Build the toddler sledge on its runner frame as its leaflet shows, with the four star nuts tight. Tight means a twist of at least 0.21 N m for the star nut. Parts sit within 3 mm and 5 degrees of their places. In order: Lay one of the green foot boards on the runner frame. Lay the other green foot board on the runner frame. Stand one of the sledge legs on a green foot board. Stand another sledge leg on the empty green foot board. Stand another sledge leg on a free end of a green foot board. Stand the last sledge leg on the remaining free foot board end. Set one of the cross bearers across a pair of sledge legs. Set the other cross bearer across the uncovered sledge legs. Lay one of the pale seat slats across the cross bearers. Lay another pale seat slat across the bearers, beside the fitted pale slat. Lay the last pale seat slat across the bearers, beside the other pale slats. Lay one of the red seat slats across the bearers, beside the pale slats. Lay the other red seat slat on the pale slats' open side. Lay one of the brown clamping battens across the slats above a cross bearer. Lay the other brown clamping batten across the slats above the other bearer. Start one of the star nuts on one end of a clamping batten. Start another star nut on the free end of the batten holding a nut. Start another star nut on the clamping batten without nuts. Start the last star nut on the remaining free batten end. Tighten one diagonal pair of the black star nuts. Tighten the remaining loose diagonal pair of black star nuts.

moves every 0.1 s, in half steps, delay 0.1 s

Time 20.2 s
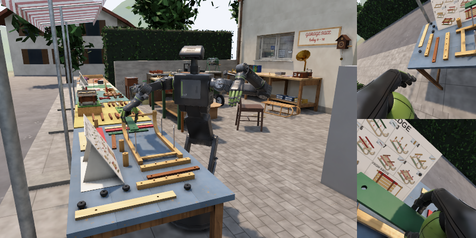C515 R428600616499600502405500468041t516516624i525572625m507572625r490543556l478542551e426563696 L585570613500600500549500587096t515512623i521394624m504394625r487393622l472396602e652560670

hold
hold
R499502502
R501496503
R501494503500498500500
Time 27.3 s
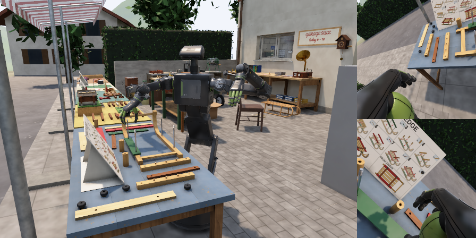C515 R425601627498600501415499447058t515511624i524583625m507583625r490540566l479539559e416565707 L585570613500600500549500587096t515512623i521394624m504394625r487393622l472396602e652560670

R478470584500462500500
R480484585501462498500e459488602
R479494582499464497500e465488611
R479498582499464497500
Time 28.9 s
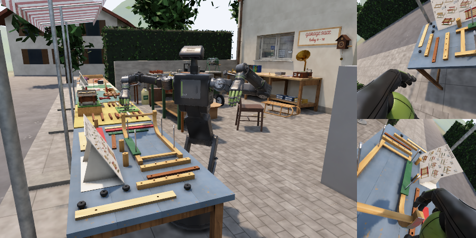C515 R408595698500600499510499400058t515511624i524583625m507583625r490540566l479539559e415548794 L585569614500600500549500587096t515512623i521394624m504394625r487393622l472396602e652560670

R483512573498466499500
R485536559501470498500
R490566541500478500500
R494590524502488501500
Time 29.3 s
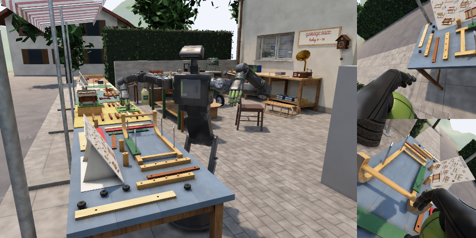C515 R404600712501600499532498405058t515511624i524583625m507583625r490540566l479539559e421547803 L585569614500600500549500587096t515512623i521394624m504394625r487393622l472396602e652560670

R496602509
R502598494
R505588484
R508570481
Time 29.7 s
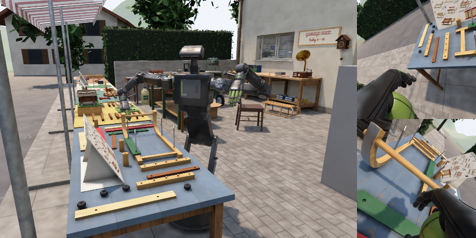C515 R404622713501600499535499407058t515511624i524583625m507583625r490540566l479539559e419548800 L585569614500600500549500587096t515512623i521394624m504394625r487393622l472396602e652560670

R507550486
R503528492
R501512498
hold
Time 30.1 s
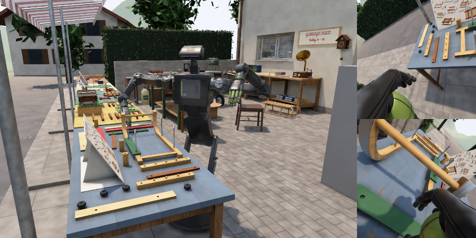C515 R405631710501600499535499407058t515511624i524583625m507583625r490540566l479539559e415550795 L585569614500600500549500587096t515512623i521394624m504394625r487393622l472396602e652560670

R502498501
hold
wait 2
R502498497
hold
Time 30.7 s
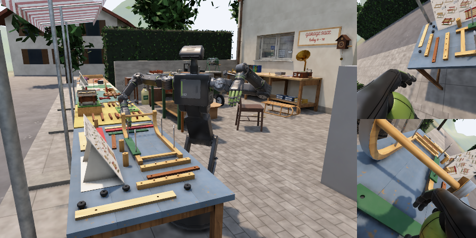C515 R405632710501600499535499406058t515511624i524583625m507583625r490540566l479539559e415550795 L585569614500600500549500587096t515512623i521394624m504394625r487393622l472396602e652560670

hold
hold
R502512501
R501526503500498500500
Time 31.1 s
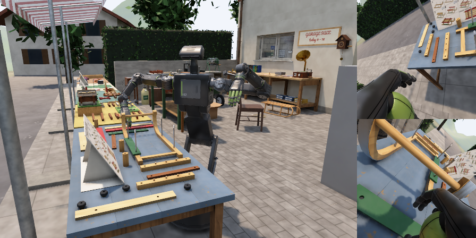C515 R405632710501600499535499406058t515511624i524583625m507583625r490540566l479539559e415550795 L585569614500600500549500587096t515512623i521394624m504394625r487393622l472396602e652560670

R499544502
R497552501
R500544500
R500530500
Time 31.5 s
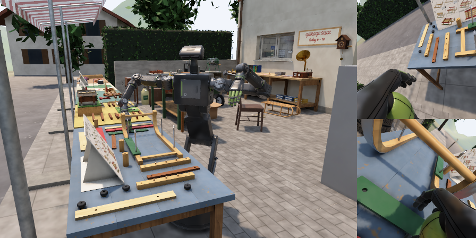C515 R405641710501600499536499407058t515511624i524583625m507583625r490540566l479539559e413551791 L585569614500600500549500587096t515512623i521394624m504394625r487393622l472396602e652560670

R502514501
R501504503
R501504503
hold
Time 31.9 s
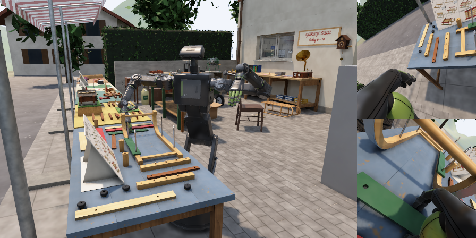C515 R405644710501600499536499407057t515511624i524583625m507583625r490540566l479539559e412552790 L585570614500600500549500587096t515512623i521394624m504394625r487393622l472396602e652560670

Rt500506500i500495500m500495500
hold
Ri500495500m500495500
Ri500495500m500495500
Ri500495500m500495500
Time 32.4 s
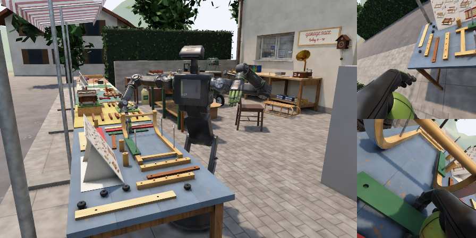C515 R405644711501600500536500407052t515512624i524578625m507579625r490540566l479539559e412552790 L585569614500600500549500587096t515512623i521394624m504394625r487393622l472396602e652560670

Rt500505500i500495500m500495500
Rt500501500i500495500m500495500
Ri500495500m500495500
Ri500495500m500501500
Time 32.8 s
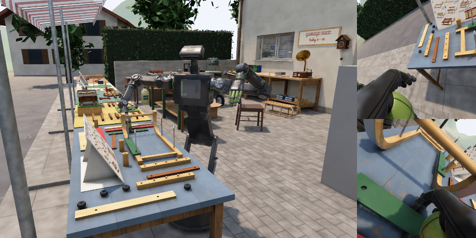C515 R405644710501600500536499407046t515512624i524573625m507573625r490540566l479539559e412552790 L585569614500600500549500587096t515512623i521394624m504394625r487393622l472396602e652560670

Ri500499500m499500500
Rt501519498i499493498m499493497r500500499l500500499
Rt502536493i498485496m499484495r500500497l500500498
R502502501t504547486i497479494m499480492l501500497
R503488499i498480494r500500497
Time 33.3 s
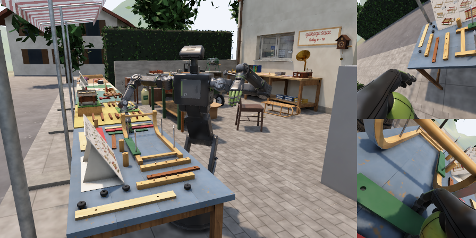C515 R405644711501600500536499407043t515512624i524570625m506570624r490540565l479539558e412552790 L585569614500600500549500587096t515512623i521394624m504394625r487393622l472396602e652560670

R501472498t504546484i498479493m500480492r500500497l501501497
R497446505t504545485i498478493m500479492r500500497
R497428515r500500497l500500498e526486541
R498414518r500500497l500500498e529488543
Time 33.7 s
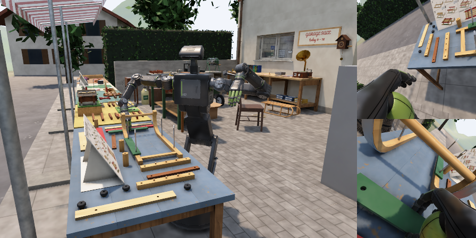C515 R405638711501600499536499407042t515514624i524571625m506571625r490540561l479540555e413551793 L585570613500600500549500587096t515512623i521394624m504394625r487393622l472396602e652560670

R497404515
R501396506500502500500
R509394494501506498500r500501498l500501499
R519394482501510498500
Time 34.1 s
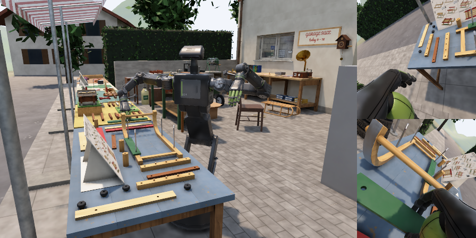C515 R404618714500600499536499407042t515514624i523570625m506571625r490540558l479540553e420548801 L585569614500600500549500587096t515512623i521394624m504394625r487393622l472396602e652560670

R530398472500516500500
R544408459500522500500r499501499l500501499
R555422450499528497500
R563442441499534497500e479502474
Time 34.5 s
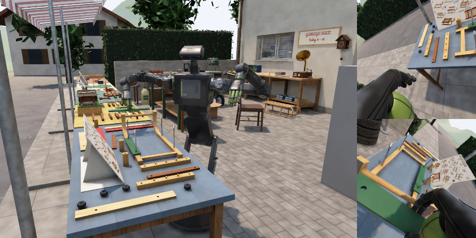C515 R410597708500600499525499403042t515514624i523570625m506571625r490541557l478541552e421545803 L585569614500600500549500587096t515512623i521394624m504394625r487393622l472396602e652560670

R567460439500538500500r500502499e468510458
R571476436500538500500e457518438
R569486435499538497500e448528418
R569496435499540497500
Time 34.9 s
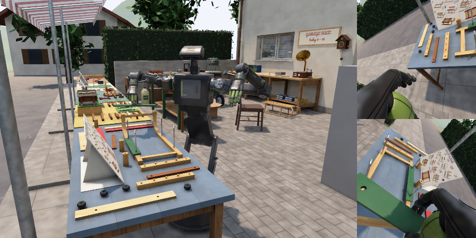C515 R424588695499600500499500400042t515514624i523570625m506571625r490543556l478542551e415547794 L585569614500600500549500587096t515512623i521394624m504394625r487393622l472396602e652560671

R569498435500540500500
R568498437500538500500
R568496437500538500500
R568496437500540500500e494534316
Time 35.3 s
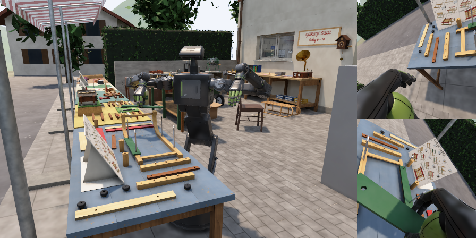C515 R439587681500600500470500404042t515514624i523570625m506571625r490543556l478542551e403557766 L585569614500600500549500587096t515512623i521394624m504394625r487393622l472396602e652560671

R571498436500540500500e517512317
R571498439500538500500e532488334
R571498439500538500500e544458352
R568498440502538501500e557440370
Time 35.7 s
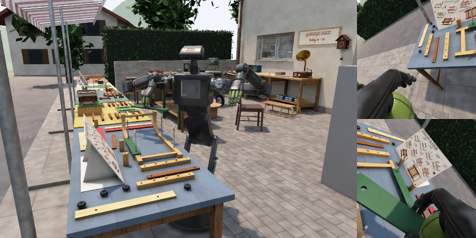C515 R453587667500600499444499417042t515514624i523570625m506571625r490543556l478542551e406560728 L585569613500600500549500587096t515512623i521394624m504394625r487393622l472396602e652560670

R567496439500538500500e564434384
R567498441500538500500e575434396
R567498441500538500500e584430409
R565498442498538499500e588428424
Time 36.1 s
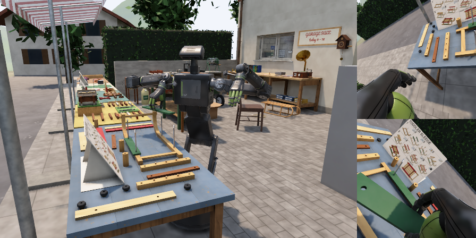C515 R468587653499600500423500436042t515514624i523570625m506571625r490543556l478542551e419547702 L585570613500600500549500587096t515512623i521394624m504394625r487393622l472396602e652560670

R561502444498536499500e592436436
R549518455498528499500e580454452
R535538468498520499500e564472465
R518542483498512499500e539484480
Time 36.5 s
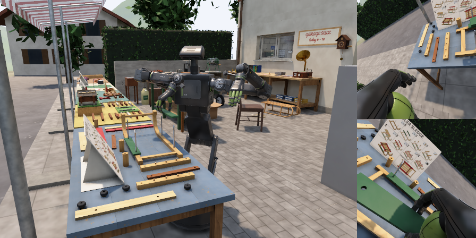C515 R482590641499600500409499458042t515514624i523570625m506571625r490543556l478542551e438533688 L585570613500600500549500587096t515512623i521394624m504394625r487393622l472396602e652560670

R505534496e519500489
R499518502e505504496
hold
hold
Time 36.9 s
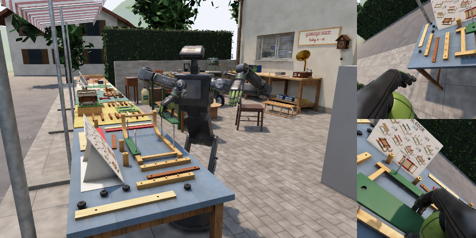C515 R484597638499600500407500463042t515514624i523570625m506571625r490543556l478542551e443532685 L585570613500600500549500587096t515512623i521394624m504394625r487393622l472396602e652560670

hold
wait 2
R497498505
hold
hold
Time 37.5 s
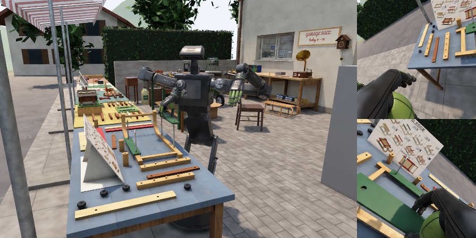C515 R484597638500600500407500463042t515514624i523570625m506571625r490543556l478542551e443532686 L585570613500600500549500587096t515512623i521394624m504394625r487393622l472396602e652560670

hold
R497504505503500499500
R495512504
R495512504
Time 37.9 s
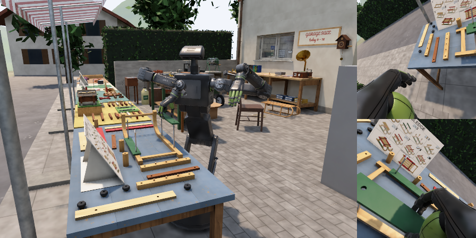C515 R484598638500600501407500463042t515514624i523570625m506571625r490543556l478542551e443532686 L585570613500600500549500587096t515512623i521394624m504394625r487393622l472396602e652560670

R498508503
R498504503
R499504502
R499504502500502500500
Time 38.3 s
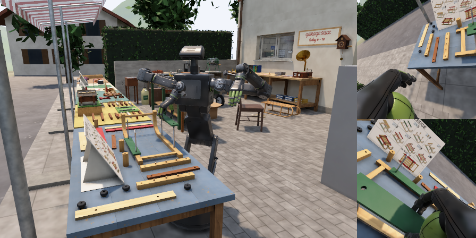C515 R483600638500600501407500463042t515514624i523570625m506571625r490543556l478542551e443534685 L585570613500600500549500587096t515512623i521394624m504394625r487393622l472396602e652560670

R501504503
R498502503500500500500
hold
hold
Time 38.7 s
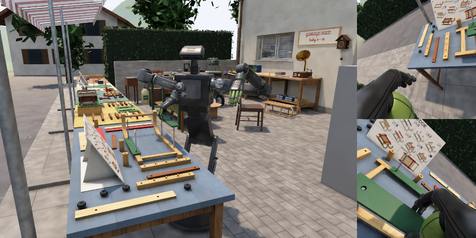C515 R483602638500600502407500463042t515514624i523570625m506571625r490543556l478542551e443535685 L585570613500600500549500587096t515512623i521394624m504394625r487393622l472396602e652560670

hold
R501512503
R501530503499500497500
R499548502
R497560501
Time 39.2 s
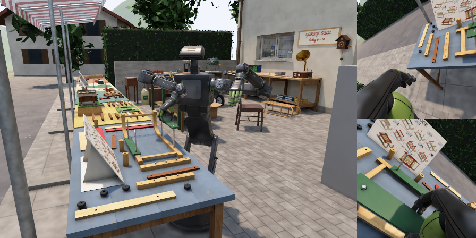C515 R484605638501600501407501463042t515514624i523570625m506571625r490543556l478542551e443537684 L585570613500600500549500587096t515512623i521394624m504394625r487393622l472396602e652560670

R499566502500500500500
R499568502e513536487
R499568502
R498566503
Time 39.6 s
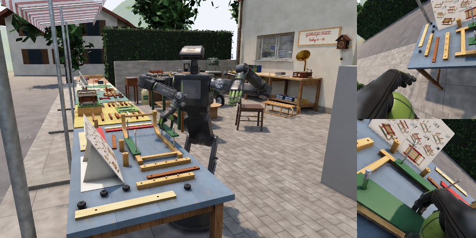C515 R483619638501600502407502463042t515514624i523570625m506570625r490543556l478542551e444545682 L585570613500600500549500587096t515512623i521394624m504394625r487393622l472396602e652560670

R498564503
R499560502
R499546502
R498530503
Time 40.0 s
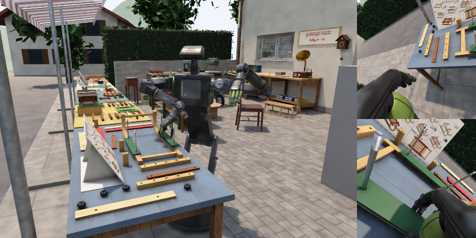C515 R484634638501600502407502463042t515514624i523570625m506570625r490543556l478542551e445554681 L585570613500600500549500587096t515512623i521394624m504394625r487393622l472396602e652560670

R498512503
Rt503545484i498479494m500480493
hold
hold
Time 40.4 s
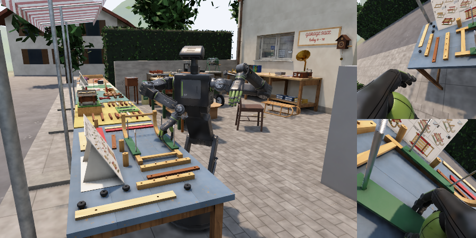C515 R484638638501600501407501463042t515514624i524570625m506570625r490543556l478542551e446556681 L585570613500600500549500587096t515512623i521394624m504394625r487393622l472396602e652560670

Rt501524496i499489498m499489497
Rt500499500i500499500m499499500
Rt500497500i500502500m500502500
Rt500496500i500504500m500504500
